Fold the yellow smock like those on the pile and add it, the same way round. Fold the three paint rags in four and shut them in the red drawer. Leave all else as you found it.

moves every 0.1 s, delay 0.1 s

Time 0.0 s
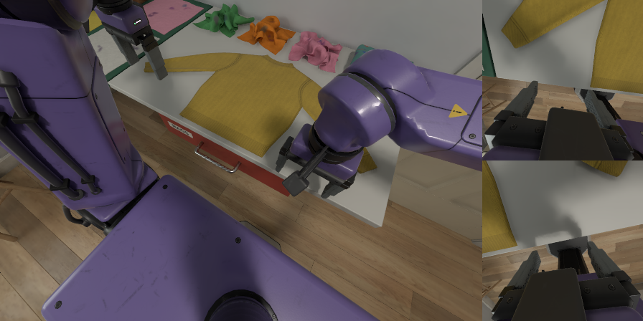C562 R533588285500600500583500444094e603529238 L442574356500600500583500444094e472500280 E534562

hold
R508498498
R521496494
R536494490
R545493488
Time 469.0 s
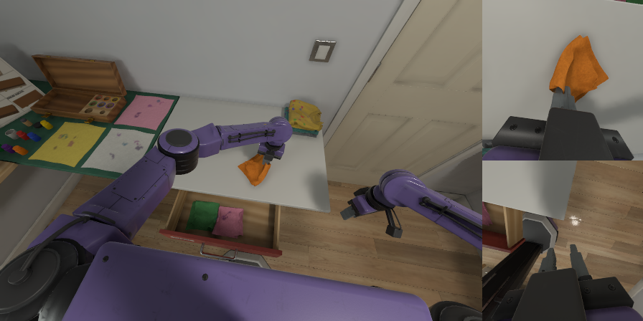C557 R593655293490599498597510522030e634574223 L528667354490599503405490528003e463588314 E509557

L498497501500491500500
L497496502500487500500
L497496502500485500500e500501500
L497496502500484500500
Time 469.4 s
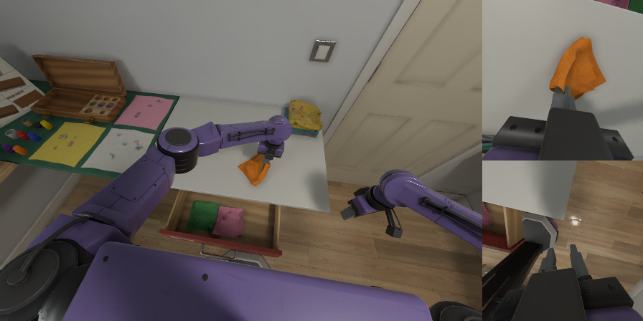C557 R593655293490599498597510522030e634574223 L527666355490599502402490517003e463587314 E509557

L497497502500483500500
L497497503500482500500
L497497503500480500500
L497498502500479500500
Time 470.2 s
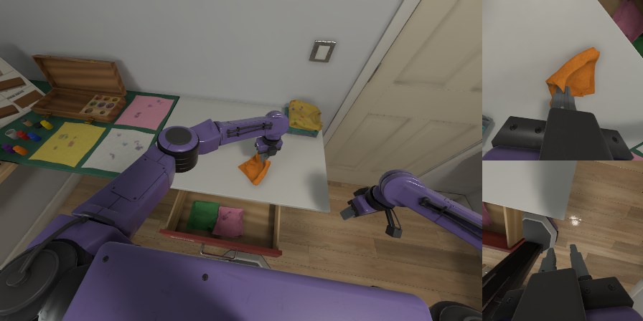C557 R593655293490599498597510522030e634574223 L526665356490599497405490472003e463586314 E509557

L498501501500481500500
L498502501500483500500
L498502501500484500500
L499503501500486500500
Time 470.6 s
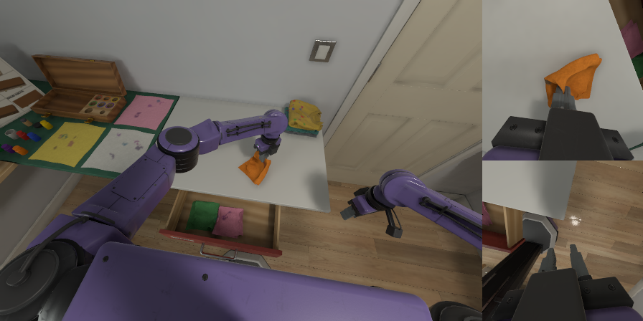C557 R593655293490599498597510522030e634574223 L525665357491599495414490450003e463586314 E509557

L500503501500487500500
hold
hold
hold
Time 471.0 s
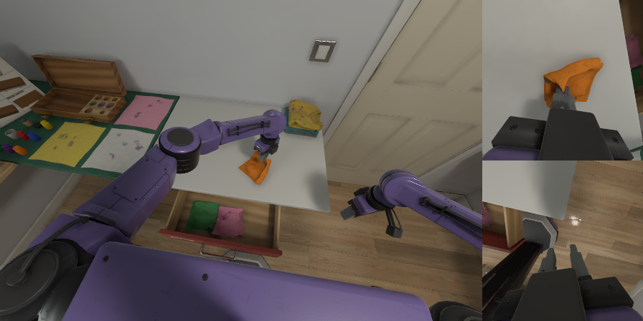C557 R593655293490599498597510522030e634574223 L525666357492599494424490436003e464587314 E509557

R489500507502503503500 L499500499499500499500
R478500514504506507504
R468500521505508510500 L499499500498500498500
R464499524506509511500 L500499501498500498500
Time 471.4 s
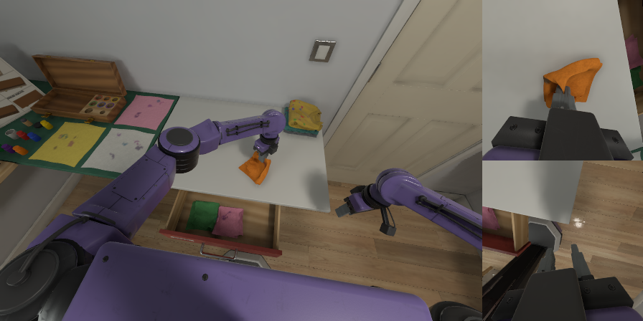C557 R589655296485599501597515518034e634574224 L525666357493599493423490436003e464587314 E509557

R460499527507510513500 L500499501498499498500
R457500529508511514504 L500500500498499498500
R455500531508512515500 L500500499498500497500
R453500533508512515503e496515523 L500500499498500497500
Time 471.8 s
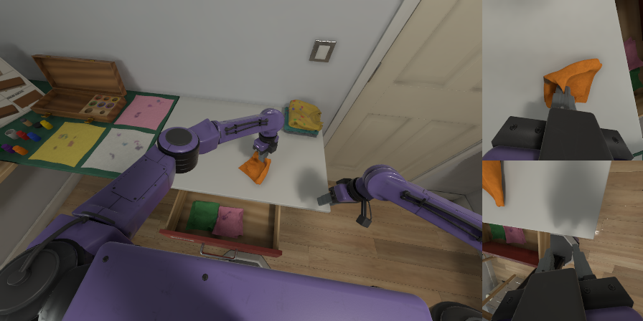C557 R574655306470595512595529507038e634577231 L525666357496599490424490436003e463587314 E509557

R452500535509513516500e494519523 L500499500498500497500
R452501535509513516503 L500499500498500497500
R454501535509513516500 L500499500497500497500
R455501534509513516500 L500499499497500497500
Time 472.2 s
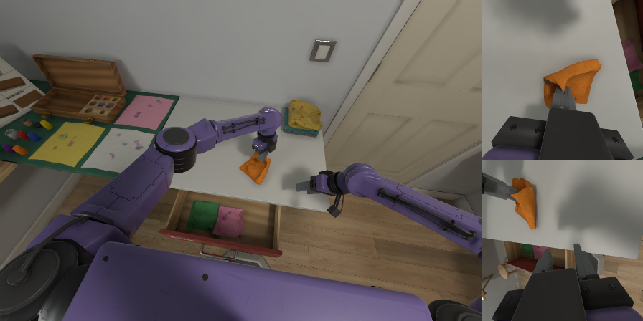C557 R557656319456586527588547496044e632584240 L525665357500599488423492437003e462587314 E509557

R457502534509512515500 L499500500498500497500
R459504532509510513500 L499500500498500497500
R463510529509508510500e483528521 L500500500498500497500
R466515527509506507500e481531518 L500499500498500498500
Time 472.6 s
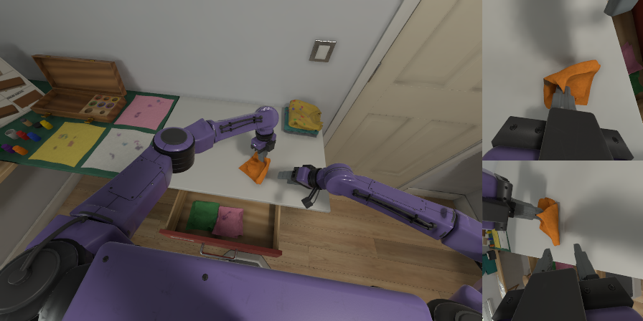C557 R543656330447575541579561491044e628591250 L525665357503599485423493437003e460588314 E509557

R471519524508505506500e480532515 L500499500498500498500
R476518521507504505500
R485513513
R493506506
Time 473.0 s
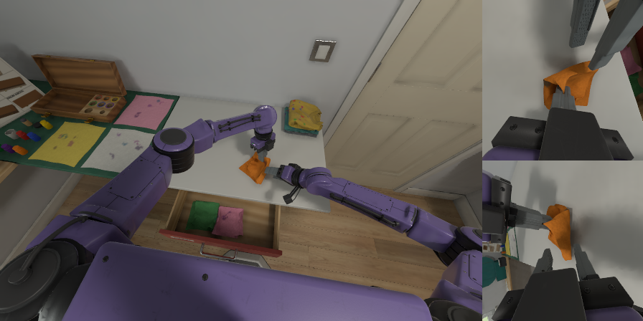C557 R531663340444565552572568492044e621601256 L525665357505598482423493437003e460588314 E509557

R499501501501501500500
R501500500
hold
hold
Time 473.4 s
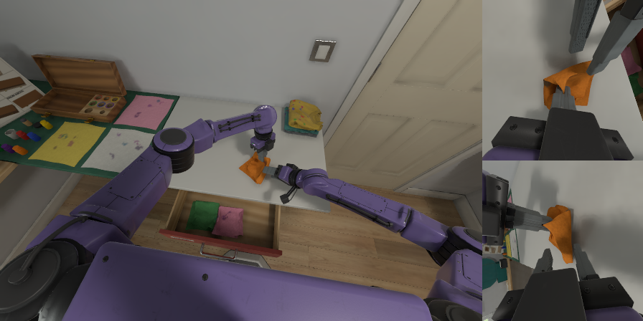C557 R530664341445564553572569492044e619604257 L525665357505598482423493437003e460588315 E509557

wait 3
L499500500
hold
hold
R499504501499499502505
R498509502498498504510 L500499500
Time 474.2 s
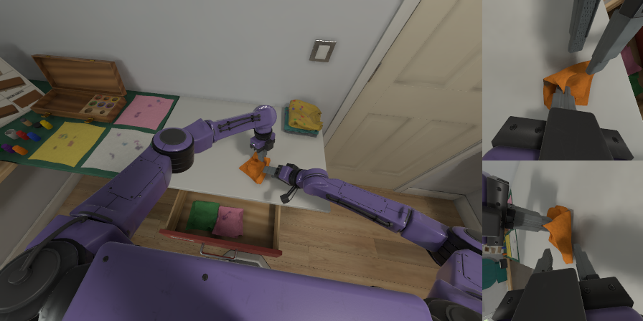C557 R530664341445564553572569492044e619604257 L524665357505598482423493437003e460588315 E509557

R496513504497497506500
R495513505496498506500
R492510506497498505500
R489508507498499504500
